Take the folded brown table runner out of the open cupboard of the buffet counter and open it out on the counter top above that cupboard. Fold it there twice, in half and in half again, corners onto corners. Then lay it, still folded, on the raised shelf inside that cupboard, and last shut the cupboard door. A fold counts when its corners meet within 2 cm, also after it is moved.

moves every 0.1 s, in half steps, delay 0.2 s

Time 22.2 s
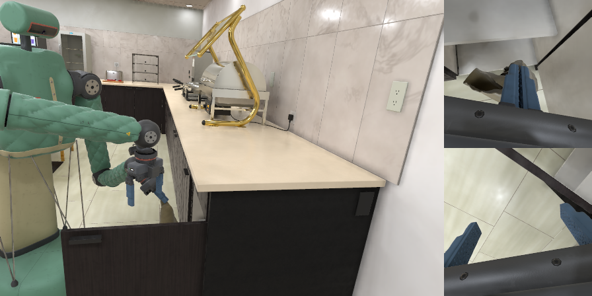C516 R445609453500600500552500585110e338525392 L447654535570570492488500401002e333669626

hold
L500498502
hold
hold
hold
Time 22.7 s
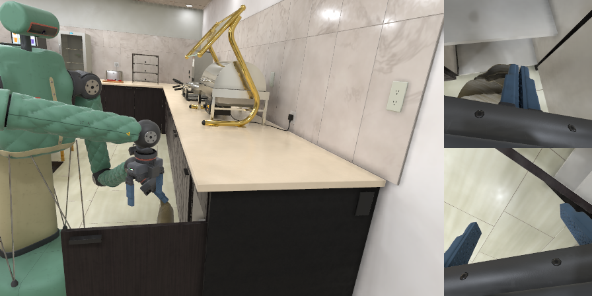C516 R445609453500600500552500585110e338525392 L447654535570570492488500401002e333669626

hold
hold
hold
hold
L498496502
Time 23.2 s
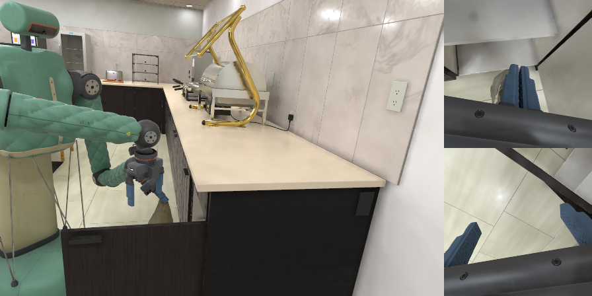C516 R445609453500600500552500585110e338525392 L447654535570570492488500401002e333669626

R498492502e506502504 L498492502e508494495
R498482502e506492504 L498482500e508484493
R498470500e506480504 L500470500e506472494
R498460500e506472504 L498460502e506462494
R498452500e506466504 L498452502e510458493
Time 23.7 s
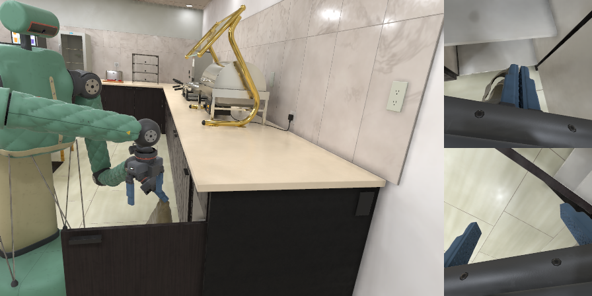C516 R445607453500600500552500585110e338522392 L447652535570571492489500401002e333665626

R498446502e506464504 L498448500e513458493
R500448502e506464504 L500450500e513460493
R500456500e506468504 L500456500e508460493
R498462500e506470504 L498460502e506460494
R498456500e506466504 L498456500e508458493
